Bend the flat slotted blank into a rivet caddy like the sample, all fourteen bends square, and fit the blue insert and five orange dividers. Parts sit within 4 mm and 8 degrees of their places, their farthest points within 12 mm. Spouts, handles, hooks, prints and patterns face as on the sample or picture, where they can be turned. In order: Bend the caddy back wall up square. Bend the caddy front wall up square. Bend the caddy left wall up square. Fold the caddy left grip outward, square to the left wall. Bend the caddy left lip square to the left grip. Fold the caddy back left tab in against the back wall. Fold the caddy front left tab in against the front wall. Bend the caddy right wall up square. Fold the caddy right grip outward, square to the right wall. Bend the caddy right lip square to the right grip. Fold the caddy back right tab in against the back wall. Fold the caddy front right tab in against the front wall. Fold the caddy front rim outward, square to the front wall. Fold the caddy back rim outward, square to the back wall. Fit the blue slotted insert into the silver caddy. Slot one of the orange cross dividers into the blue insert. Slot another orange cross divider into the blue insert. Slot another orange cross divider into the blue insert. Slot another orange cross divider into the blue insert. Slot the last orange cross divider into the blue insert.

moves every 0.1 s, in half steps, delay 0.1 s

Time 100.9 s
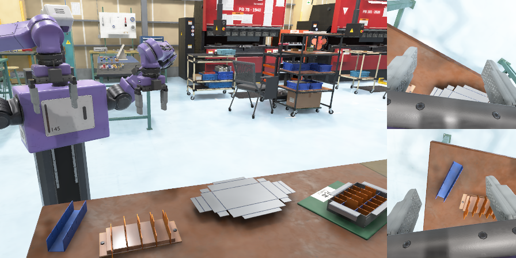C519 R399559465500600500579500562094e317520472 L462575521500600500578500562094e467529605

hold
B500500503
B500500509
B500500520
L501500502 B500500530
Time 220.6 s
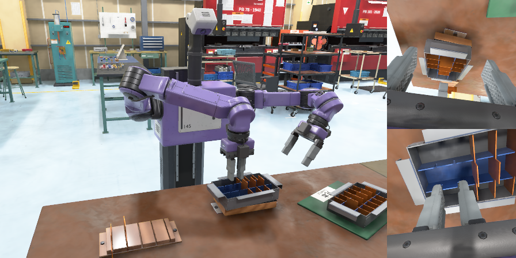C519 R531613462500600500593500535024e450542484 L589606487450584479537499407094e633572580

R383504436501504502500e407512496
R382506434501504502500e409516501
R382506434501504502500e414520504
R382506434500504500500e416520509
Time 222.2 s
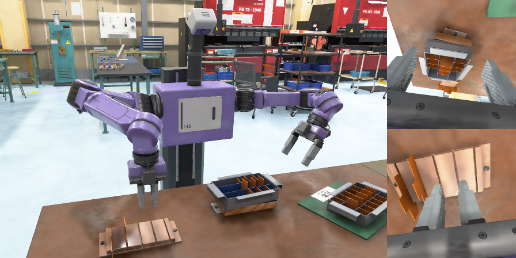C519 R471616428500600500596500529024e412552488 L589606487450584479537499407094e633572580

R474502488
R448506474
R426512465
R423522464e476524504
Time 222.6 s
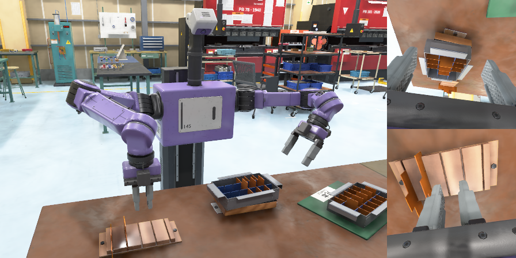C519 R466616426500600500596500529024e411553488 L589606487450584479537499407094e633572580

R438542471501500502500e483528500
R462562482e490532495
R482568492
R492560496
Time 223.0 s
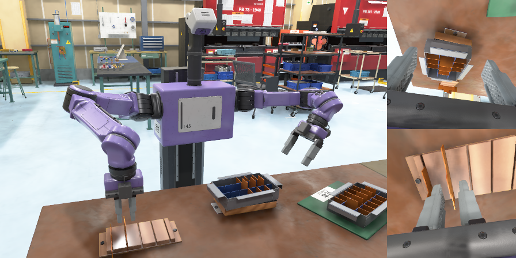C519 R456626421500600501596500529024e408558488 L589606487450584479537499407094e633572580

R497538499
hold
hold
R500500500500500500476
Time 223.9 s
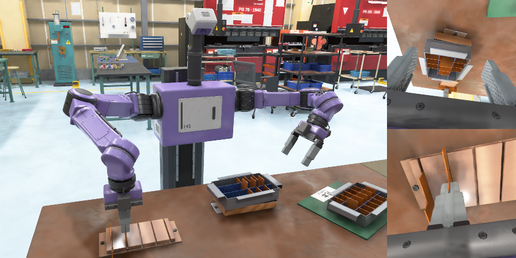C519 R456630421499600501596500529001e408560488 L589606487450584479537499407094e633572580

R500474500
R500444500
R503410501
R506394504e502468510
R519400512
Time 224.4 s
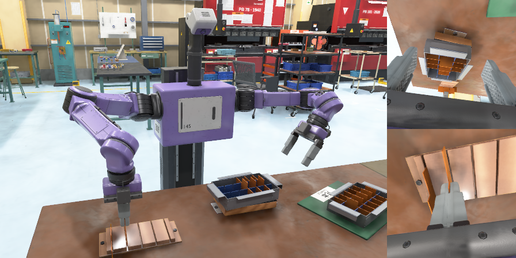C519 R456621421500600500596500529001e408556489 L589606487450584479537499407094e633572580

R537420520
R561452533
R582476545500498500500
R597492556500496500500
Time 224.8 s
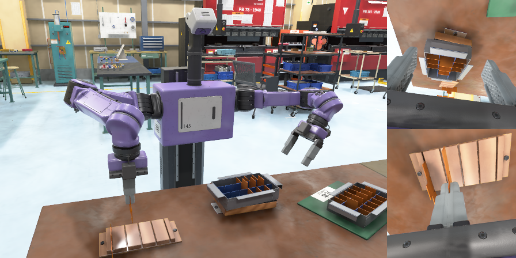C519 R461609424500600500596500529001e410552490 L589606487450584479537499407094e633572580

R607498561e535480490
R611500564502496499500e542482487
R613500565e550480486
R615500565502496499500e557476488
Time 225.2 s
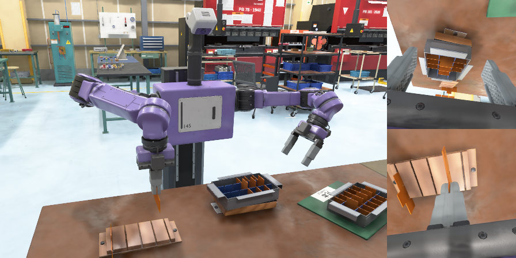C519 R480608435499600500595500531001e418547488 L589606487450584479537499407094e633572580

R615500565e564476488
R615500565499496498500e568476488
R612500563e573478490
R612500563500496500500e578482491
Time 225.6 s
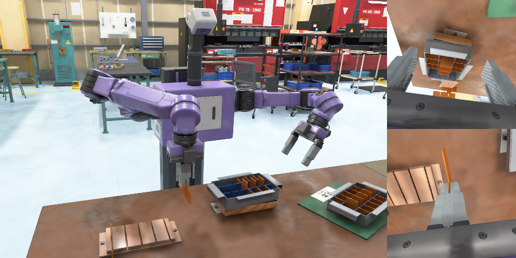C519 R500608445499600501595501533001e429542486 L589606487450584479537499407094e633572580

R613500565502496499500
R613500565
R612500563499496498500
R605500560499496498500e584492503
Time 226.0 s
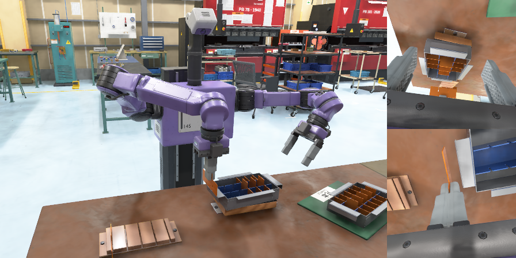C519 R517608455499600501594501534001e440540485 L589606487450584479537499407094e633572580

R593502551e576500504
R575514541e562508501
R556524531502498499500
R533522520
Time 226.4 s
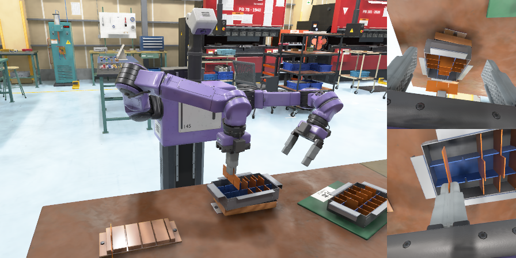C519 R533608464499600501593501536001e454539486 L589606487450584479537499407094e633572580

hold
hold
hold
hold
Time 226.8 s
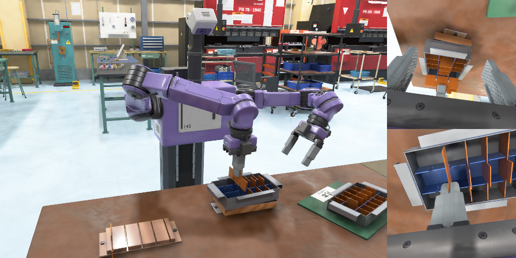C519 R537611467499600501593500537001e458540486 L589606487450584479537499407094e633572580

hold
R499506498497500499500
R499512498
R499518498497500499500
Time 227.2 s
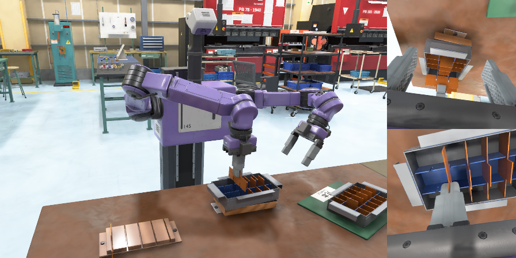C519 R537612466500600501593500537001e457540486 L589606487450584479537499407094e633572580

R499522498
R500524500
R500526500
R500528500
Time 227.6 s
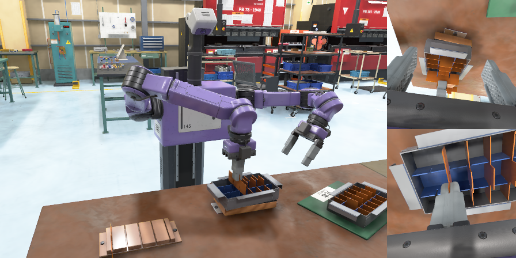C519 R537615466500600500593500537001e458541485 L589606487450584479537499407094e633572580

R498530501
R498530501e501516491
R500530500
R500526500
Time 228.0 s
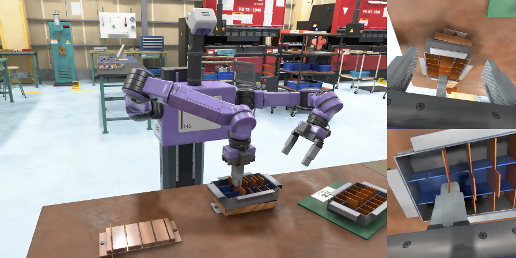C519 R537620466500600500593500537001e458543484 L589606487450584479537499407094e633572580

R500522500
R500512500
hold
hold
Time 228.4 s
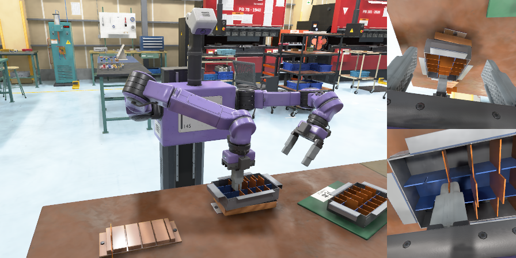C519 R537624466500600500593500537001e458545483 L589606487450584479537499407094e633572580

R500502500500500500523
hold
hold
hold
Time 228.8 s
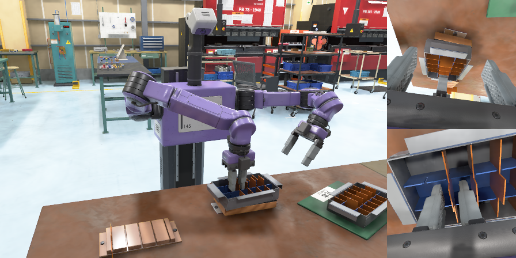C519 R537624466500600500593500537024e459545483 L589606487450584479537499407094e633572580

R500494500
R500472500
R497448499
R490436495e483476511
R479442489e475482507
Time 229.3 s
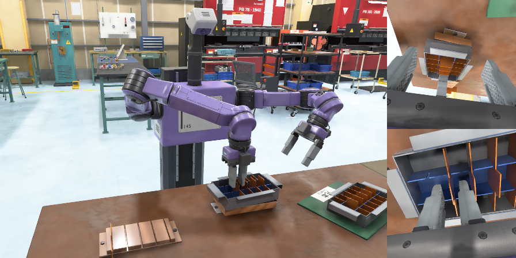C519 R537617466500600500593500537024e457542485 L589606487450584479537499407094e633572580

R461464474e461492499
R441484460500502500500e447498496
R416498445500504500500e431504491
R400504436e419510493
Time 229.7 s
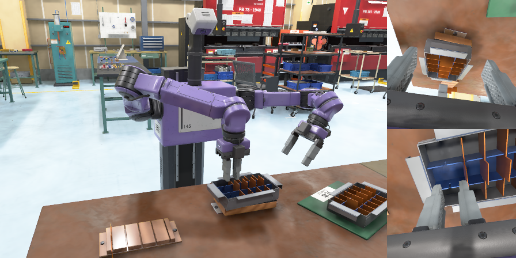C519 R530613461500600500593500536024e452541484 L589606487450584479537499407094e633572580

R389506430500504500500e413514495
R384506427500504500500e415518499
R383506425501506502500e418520502
R383506425e423522505
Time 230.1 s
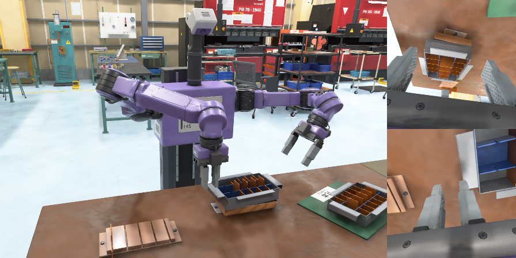C519 R512614450501600500594499534024e438543484 L589606487450584479537499407094e633572580

R383506425498506501500e427524505
R383506425e433524508
R383506425500506500500e440526509
R383504425e448526508
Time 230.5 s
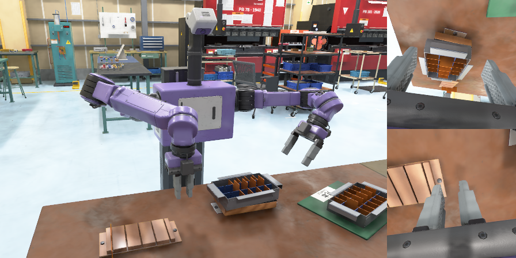C519 R490615435501600500595499531024e422548485 L589606487450584479537499407094e633572580

R383504425501504502500e456526508
R387506428499504503500e462524507
R398506435e472520506
R416504445498504501500e480518503
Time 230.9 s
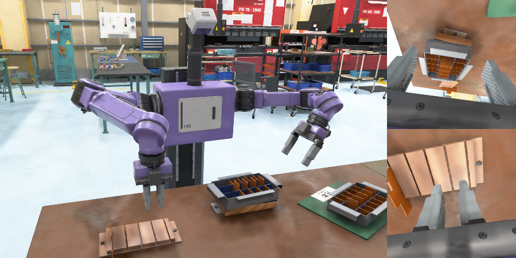C519 R471616423500600500596500529024e415552486 L589606487450584479537499407094e633572580

R447500464
R475500484
hold
hold
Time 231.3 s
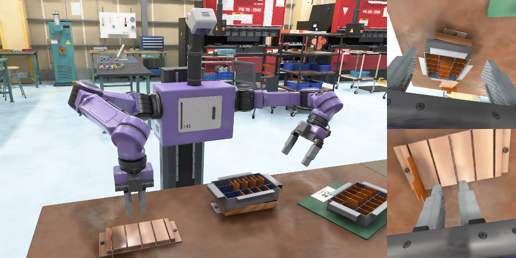C519 R464616419501600500596500527024e414554486 L589606487450584479537499407094e633572580

hold
R500500500
R485502493
R459504481
R436510470
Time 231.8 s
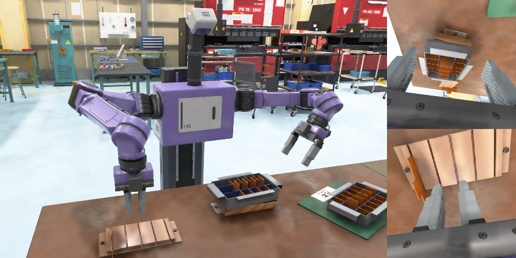C519 R463616418500600499596500528024e414554486 L589606487450584479537499407094e633572580

R423516464503500501500
R431532468
R449554476
R472566487e494532494
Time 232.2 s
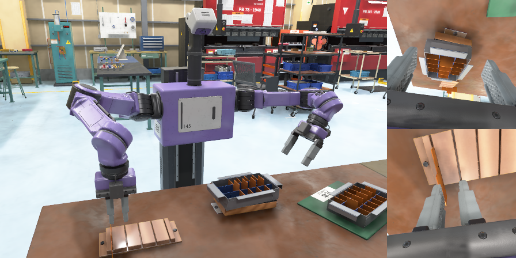C519 R452618413500600500596500527024e412556486 L589606487450584479537499407094e633572580

R487564494
R495548498
R498528501
hold
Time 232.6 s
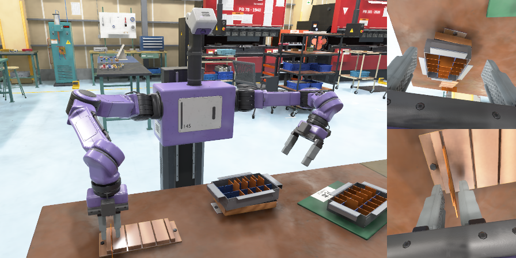C519 R448629411500600501596500527024e412561485 L589606487450584479537499407094e633572580

hold
R500500500500500500476
hold
hold
